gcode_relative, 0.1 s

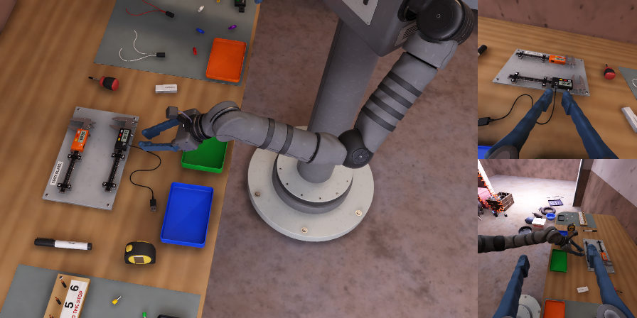R 424 -87 384, 55 64 -54, 82 -54 19, 124. L 704 -30 62, 59 -57 -58, -70 -72 0, 20. Camera 1031 728 1336, -33 -39 -86, -82 57 6

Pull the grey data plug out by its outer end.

T2 G91 G1 X2.4 Y-1.4 Z-2.9 A-0.1 B0.0 C0.3 S19.9
